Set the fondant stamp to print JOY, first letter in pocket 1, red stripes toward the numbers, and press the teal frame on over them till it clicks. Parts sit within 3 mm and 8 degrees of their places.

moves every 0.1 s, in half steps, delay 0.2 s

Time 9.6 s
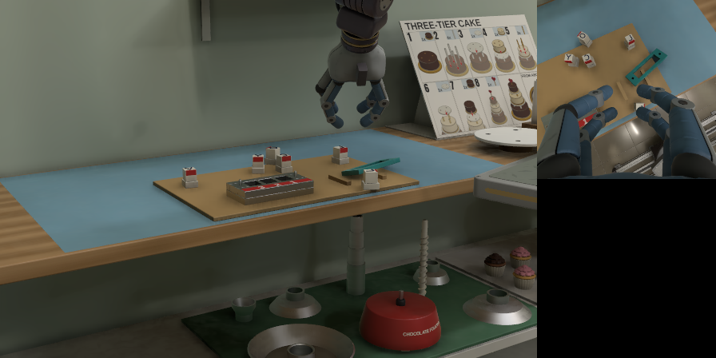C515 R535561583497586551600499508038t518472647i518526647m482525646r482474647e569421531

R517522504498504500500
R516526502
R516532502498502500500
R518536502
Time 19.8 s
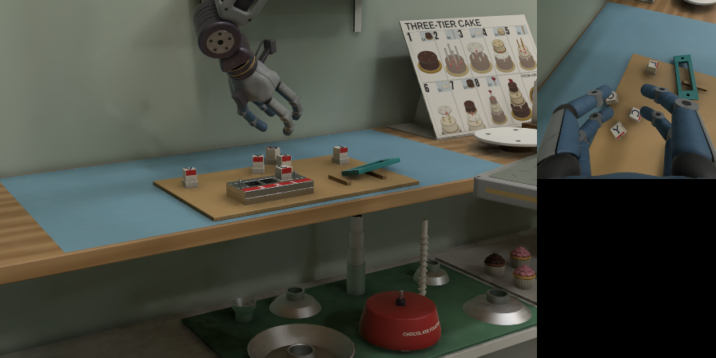C515 R502569622540570559582501443040t518472647i518528646m482528647r482472646e536462549

R495522525
R498516512
hold
R500504500
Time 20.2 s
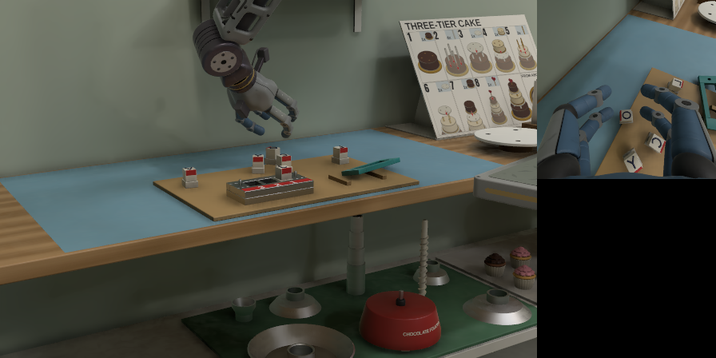C515 R501573631539566565586500449040t518472647i518528646m482528647r482472646e535468553

hold
hold
hold
R500504500500498500500t500502500i500499500m500498500r500501500
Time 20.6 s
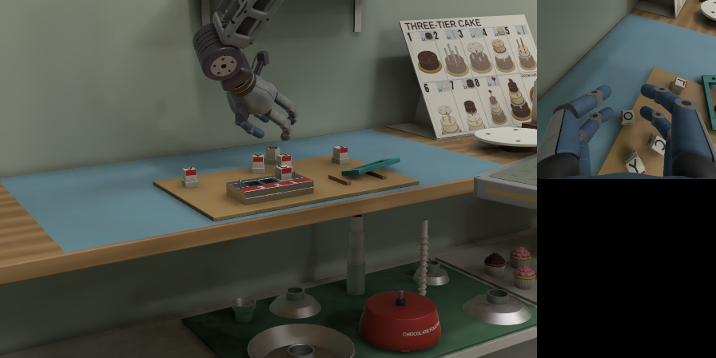C515 R501574631538566565586500449040t518472647i518528646m482528647r482472646e535469553

R500512500t500505500i500496500m500496500r500504500
R500522498500496500500t500504499i500495499m500495499r500505499
R500530498t500501500i500499500m500499500r500500501
R500530498500498500500t500501500i500498500m500499500r500502500
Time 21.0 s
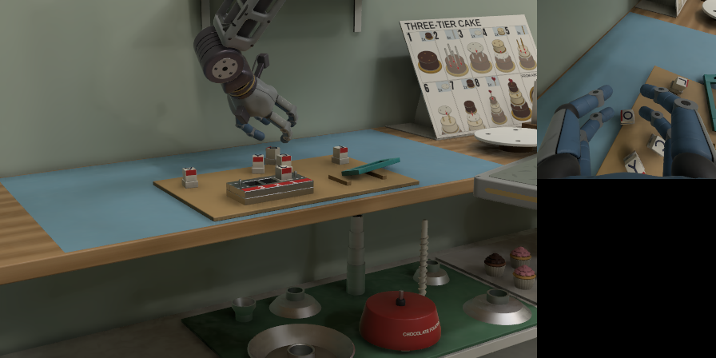C515 R501576631537566566587500451034t518476646i518525646m482525647r482475646e535470553

R500526498500498500500t500503499i500496499m500496499r500504499
R500516498t500501500i500500501m500499500r500501500
R500512500t500503500i500497500m500496500r500503500
Rt500503501i500497501m500497501r500503501
